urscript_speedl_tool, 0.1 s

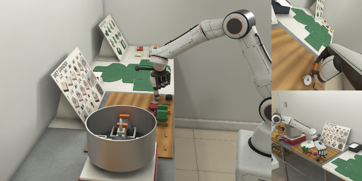R 120 728 1561, 7 100 -1, 4 1 100, 16, tips 21 40 176, 21 92 178, 9 62 99, -14 57 88, -30 57 80. Base. Camera 1541, 0 41 91, 100 -1 0

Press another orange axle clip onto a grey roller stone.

speedl(in_tool([0.000, 0.000, 0.000, 0.00, 0.00, 0.00]), a=5)
rq_move(254)
set_thumb([0.000, 0.000, 0.000])
set_index([0.000, 0.000, 0.000])
set_middle([0.001, 0.001, -0.019])
set_ring([-0.010, 0.010, -0.012])
set_little([0.000, 0.000, 0.000])
set_base([0.000, 0.000, 0.00])
